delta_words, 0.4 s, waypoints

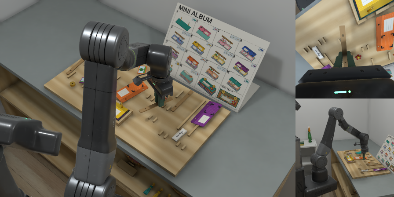R 40 1050 950, 0 100 0, -48 0 88, 14. Camera 1145, 0 74 68, 100 0 0

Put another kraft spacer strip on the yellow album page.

R left 112 up 1 away 23 cw 45 tipleft 1 close 5
